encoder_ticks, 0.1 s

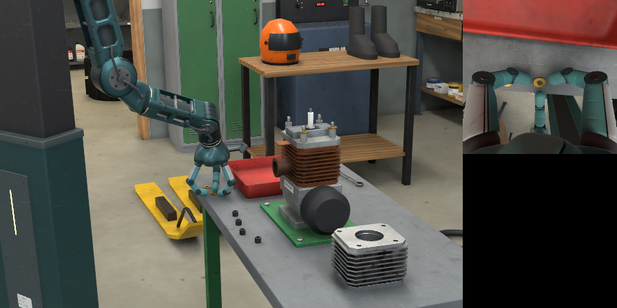R joints 28 3 64 43 -50 102, 389 -103 -1, 0 0 -100, -89 -45 0, 32, tips 0 -24 136, 21 12 137, -21 12 136. Torso joints 828. Base. Camera -1030 -1163 664, 78 55 -30, 57 -82 -3
2372,2082,2779,2536,1474,3205,32,0,-24,136,21,12,137,-21,12,136,828,0,0,2048

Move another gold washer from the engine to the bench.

2385,2064,2861,2509,1418,3253,32,0,-24,136,21,12,136,-21,12,136,828,0,0,2048
